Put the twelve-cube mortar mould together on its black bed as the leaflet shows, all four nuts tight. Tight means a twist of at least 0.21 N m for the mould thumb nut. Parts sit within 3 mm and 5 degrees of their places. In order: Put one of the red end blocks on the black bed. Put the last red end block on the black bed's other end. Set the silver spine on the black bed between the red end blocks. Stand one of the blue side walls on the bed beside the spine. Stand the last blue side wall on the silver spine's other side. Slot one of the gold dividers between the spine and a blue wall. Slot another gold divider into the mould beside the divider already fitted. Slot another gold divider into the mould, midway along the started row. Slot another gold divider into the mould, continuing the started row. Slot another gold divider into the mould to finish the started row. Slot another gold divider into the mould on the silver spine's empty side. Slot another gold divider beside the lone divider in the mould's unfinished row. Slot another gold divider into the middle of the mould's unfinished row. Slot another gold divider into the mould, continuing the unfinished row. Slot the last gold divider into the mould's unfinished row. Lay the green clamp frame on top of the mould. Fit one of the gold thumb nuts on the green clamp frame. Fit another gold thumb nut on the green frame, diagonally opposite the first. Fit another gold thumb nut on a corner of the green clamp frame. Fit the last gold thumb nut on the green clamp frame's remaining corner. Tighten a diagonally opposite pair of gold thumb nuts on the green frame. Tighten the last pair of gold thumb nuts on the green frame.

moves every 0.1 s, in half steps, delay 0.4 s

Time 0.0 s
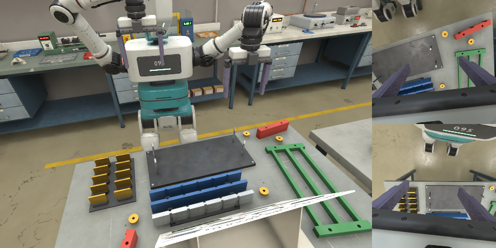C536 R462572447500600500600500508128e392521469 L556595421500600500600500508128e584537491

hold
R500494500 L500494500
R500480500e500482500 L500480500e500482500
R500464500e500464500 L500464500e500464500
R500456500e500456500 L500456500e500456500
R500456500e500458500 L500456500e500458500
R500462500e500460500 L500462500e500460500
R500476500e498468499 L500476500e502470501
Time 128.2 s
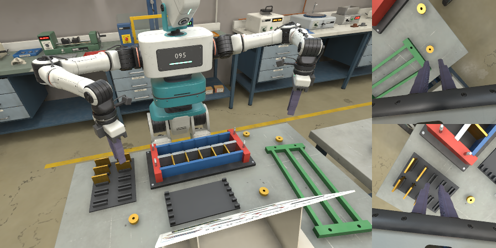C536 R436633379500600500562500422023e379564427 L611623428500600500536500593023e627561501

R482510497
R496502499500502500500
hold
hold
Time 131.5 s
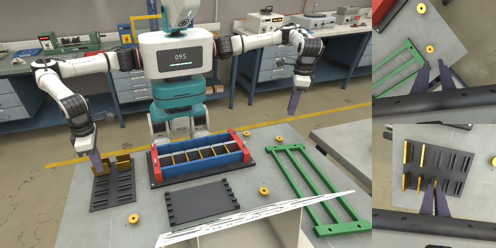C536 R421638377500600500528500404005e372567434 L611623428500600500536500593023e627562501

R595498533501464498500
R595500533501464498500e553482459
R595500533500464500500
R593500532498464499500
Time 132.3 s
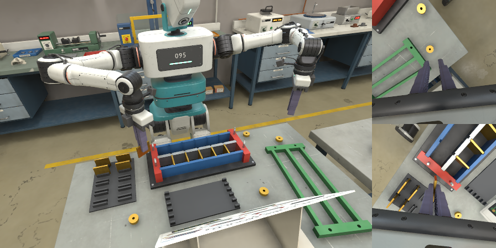C536 R462630391499600500572501431005e392560417 L611623428500600500536500593023e627561501

R595500530500464497500e584492480
R593500532500464500500
R593498532500464500500
R595500533500466497500
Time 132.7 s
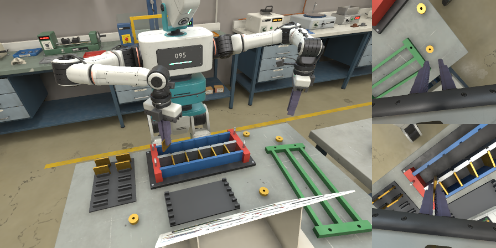C536 R483630398499600500588501453005e409559409 L611623428500600500536500593023e627561501

R593500532500466497500
R593500532498464499500
R595504533498464499500
R587512530501468498500
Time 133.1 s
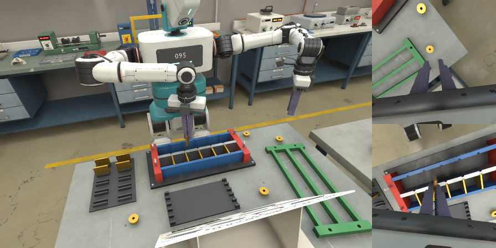C536 R504631405499600501598501480005e430559406 L611623428500600500536500593023e627561501

R572522524501474498500
R548524516500482497500
R522520507498490499500
R507510500
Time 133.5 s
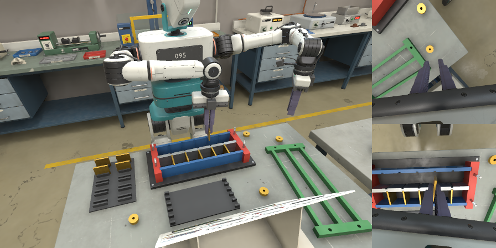C536 R525631413499600500600501507005e451560407 L611623428500600500536500593023e627561501

hold
R500500500
hold
hold
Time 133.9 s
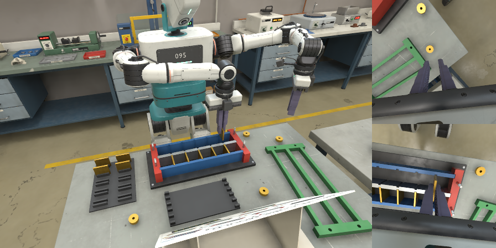C536 R536636417499600500597501522005e462564410 L611623428500600500536500593023e627561501

R500506500501500498500
R498512499
R498516499
R500518500
R500526500
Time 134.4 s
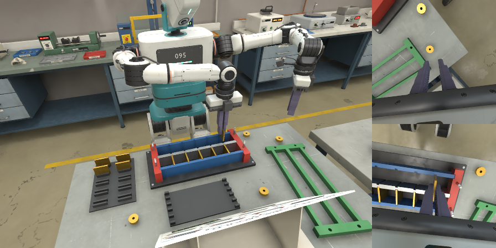C536 R537637417500600500597500522005e462564410 L611623428500600500536500593023e627561501

R500534500
R500538500
R500538500
R500532500
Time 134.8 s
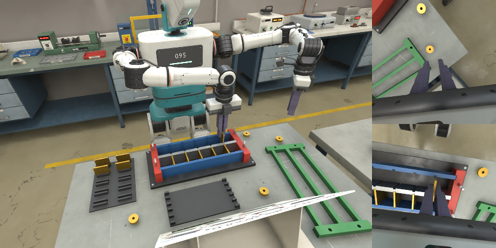C536 R537641416500600501597500522005e462566410 L611623428500600500536500593023e627561501

R502522501
R500510500
hold
hold
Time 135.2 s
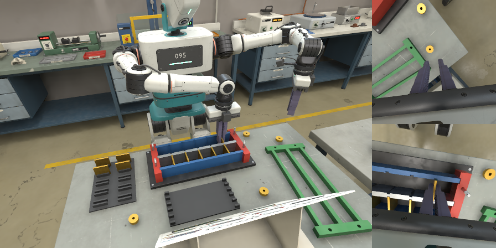C536 R536649417500600501597500522005e462570410 L611623428500600500536500593023e627561501

R500500500500500500518
hold
hold
hold
hold
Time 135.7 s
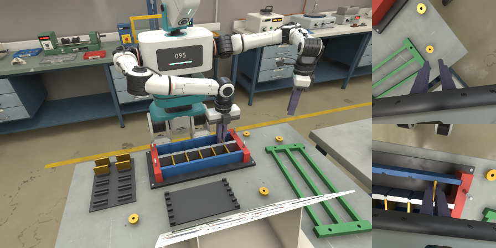C536 R537651417500600500597500522005e462572410 L611623428500600500536500593023e627561501

hold
R500496500
R500488500
R500470500
R498450499
R492438497500504500500
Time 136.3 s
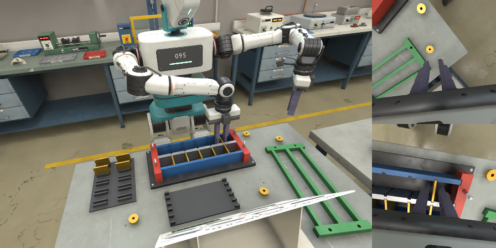C536 R537651417500600500597500522023e462572410 L611623428500600500536500593023e627561501

R478434496500510500500e478456496
R457440491500518500500
R430456483502530501500
R414476479502538501500
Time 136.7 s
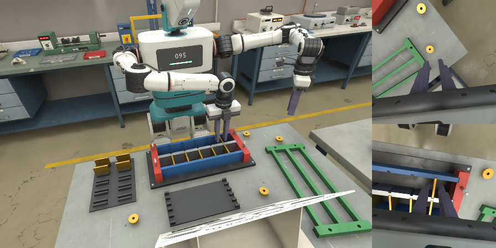C536 R537645416500600500597499522023e462568410 L611623428500600500536500593023e627561501

R406490475500542500500
R403498476502544501500
R403500476502544501500
R402502475502542501500
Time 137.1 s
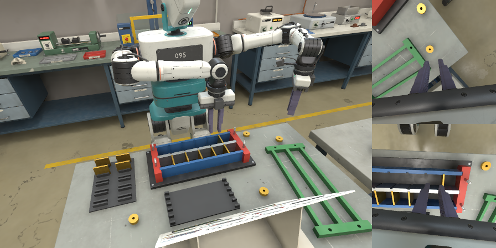C536 R527632414501600500600499508023e452560407 L611623428500600500536500593023e627561501

R401502476502542501500
R402500477500544503500e409494519
R403500476500544503500e411494526
R403500476502542501500e412500532
